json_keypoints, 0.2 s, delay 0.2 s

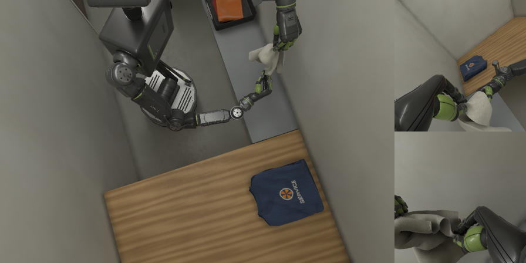R 590 81 299, -27 94 22, 96 27 1, 0, tips 15 38 125, 22 51 126, 8 48 125, -13 47 122, -28 49 109. L 564 110 467, 9 -9 -99, -70 70 -13, 0, tips 15 -38 125, 22 -50 126, 7 -50 127, -12 -48 122, -27 -49 109. Base. Camera 450 -398 1218, -5 12 -99, 92 40 0
{"right": {"points": [622.2, -31.5, 272.3, 580.4, 78.2, 299.1, 599.7, 83.7, 299.2], "thumb": [15.3, 38.1, 125.1], "index": [21.9, 50.6, 125.8], "middle": [7.7, 47.5, 125.3], "ring": [-12.6, 47.0, 121.9], "little": [-27.9, 49.0, 109.0]}, "left": {"points": [553.5, 121.2, 585.5, 557.4, 117.1, 465.2, 571.4, 103.1, 467.8], "thumb": [14.9, -37.6, 125.0], "index": [21.6, -50.1, 125.6], "middle": [6.6, -50.3, 127.1], "ring": [-12.5, -47.9, 122.2], "little": [-27.2, -49.2, 108.9]}, "base": [0.0, 0.0, 0.000]}

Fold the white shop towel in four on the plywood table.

{"right": {"points": [620.4, -65.4, 301.5, 579.4, 47.7, 307.0, 599.1, 53.0, 307.0], "thumb": [20.3, 75.6, 105.5], "index": [18.7, 28.8, 115.2], "middle": [4.7, 37.6, 119.6], "ring": [-12.6, 46.9, 121.9]}, "left": {"points": [556.4, 118.8, 578.1, 559.0, 116.1, 457.7, 571.7, 100.8, 460.0], "thumb": [20.2, -75.4, 105.6], "index": [19.0, -28.9, 115.7], "middle": [4.8, -36.8, 119.7], "ring": [-12.2, -46.7, 121.6], "little": [-27.2, -49.4, 108.8]}}
